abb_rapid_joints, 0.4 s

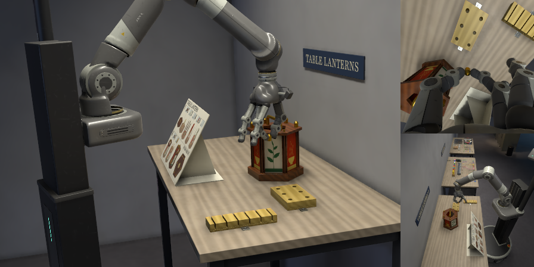R joints 6 34 -31 104 7 57 113, 527 -272 211, 0 -1 -100, -100 -8 0, 11, tips 0 -17 176, 30 95 177, 0 17 178, -30 96 176. Torso joints 850. Base. Camera -483 -1592 614, 48 85 -23, 86 -50 -6
MoveAbsJ [5.7,33.8,-31.1,103.6,7.0,56.7,112.9], vmax, fine, tool0;
g_MoveTo 10.9;
Set_thumb [0.0,-17.3,175.7];
Set_index [30.3,94.7,176.5];
Set_middle [0.0,16.9,177.7];
Set_ring [-30.3,95.5,175.8];
Set_torso [850.4];
Set_base [0.0,0.0,0.0];

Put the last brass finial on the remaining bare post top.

MoveAbsJ [-0.5,37.8,-31.4,91.2,3.6,67.0,119.9], vmax, fine, tool0;
g_MoveTo 0.0;
Set_thumb [0.0,-7.5,171.8];
Set_index [30.3,95.4,175.9];
Set_middle [0.0,2.1,171.9];
Set_ring [-30.3,95.2,175.9];
